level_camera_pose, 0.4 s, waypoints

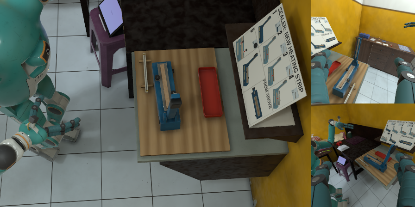R -286 1268 614, 54 30 79, 82 3 -57, 126, tips 0 -75 146, 12 74 147, -12 74 147. L -85 1330 1168, 37 18 -91, -91 -12 -40, 126, tips 0 75 145, 12 -74 147, -12 -74 147. Base. Camera 1816, 2 89 45, 100 -2 0
R428817403554530579582503443126t500500500i500500500m500500500 L479832542537518409409488460126t500500500i500500500m500500500 B500500500

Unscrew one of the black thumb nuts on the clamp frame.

R429817403554530579582504443126 L479832542537519409409488460126 B606449500
